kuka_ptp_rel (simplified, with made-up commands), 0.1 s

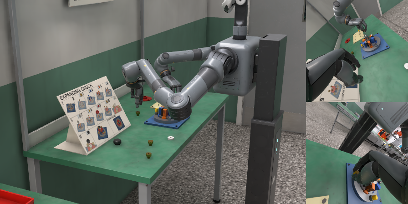R joints 53 54 -57 98 115 -98 -102, 447 -154 102, -9 5 -100, -90 42 10, 5, tips 17 36 123, 25 58 124, 6 57 124, -14 42 56. L joints 13 60 -8 123 86 -78 -30, 482 222 173, 0 0 -100, -34 94 0, 26, tips 16 -25 124, 25 -68 125, 6 -68 125, -13 -40 67. Torso joints 696. Base. Camera -497 1934 813, 44 -84 -31, -89 -46 0

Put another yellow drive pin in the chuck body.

R: PTP_REL {A1 -0.23, A2 -1.46, A3 -0.51, A4 1.24, A5 -0.68, A6 0.65, A7 0.53}
R: GRIP(0.0)
L: PTP_REL {A1 -0.20, A2 -0.07, A3 -0.18, A4 0.08, A5 -0.28, A6 0.21, A7 -0.05}
L: GRIP(26.0)
SET_torso({t1 2.4})
